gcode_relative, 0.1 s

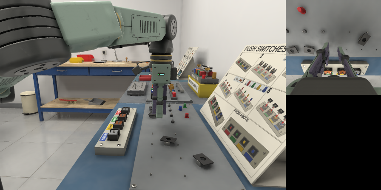R 699 -27 56, -1 0 -100, -26 -97 0, 25. Base. Camera 541 -551 246, 19 95 -25, 98 -20 0

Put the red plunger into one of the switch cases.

G91 G1 X22.5 Y10.4 Z-3.4
